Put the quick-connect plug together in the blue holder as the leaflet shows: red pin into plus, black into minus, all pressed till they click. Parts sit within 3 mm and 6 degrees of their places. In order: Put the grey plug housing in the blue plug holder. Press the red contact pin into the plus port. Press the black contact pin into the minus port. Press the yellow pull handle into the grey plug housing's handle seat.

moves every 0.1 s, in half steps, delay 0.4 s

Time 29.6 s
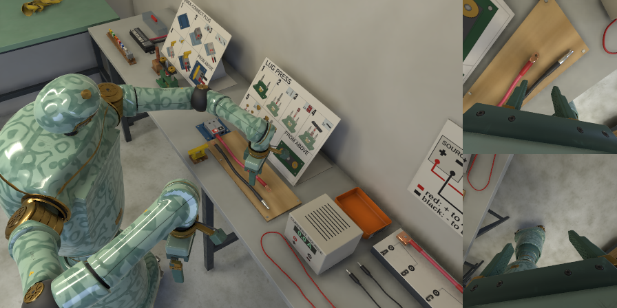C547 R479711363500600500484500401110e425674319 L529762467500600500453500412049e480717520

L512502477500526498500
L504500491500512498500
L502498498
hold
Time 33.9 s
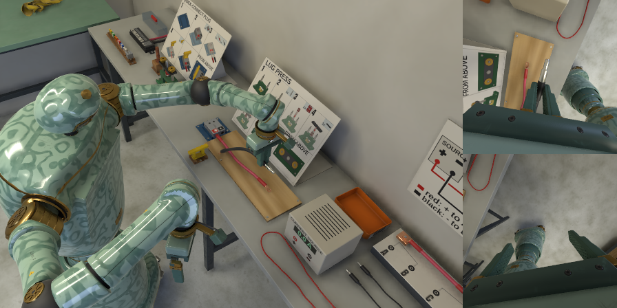C547 R479711363500600500484500401110e425674319 L532729459501600500420500440013e483700507

L496478523500436502500
L497482525502434502500
L495486527502432502500
L495490529500432500500
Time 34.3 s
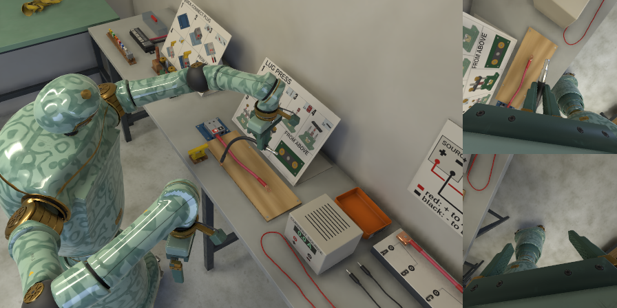C547 R479711363500600500484500401110e425674319 L531715463501600500442500419013e480687508

L496494531500434500500
L494498532500434500500
L494500532500434500500
L495498529500434502500
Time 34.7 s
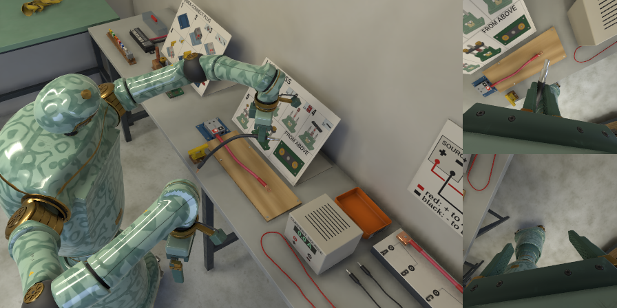C547 R479711363500600500484500401110e425674319 L530712469500600500490500401013e478680511

L495496529498434502500e483478519
L495496529500434500500e482480522
L493498530500434500500e482482522
L495498527498432500500
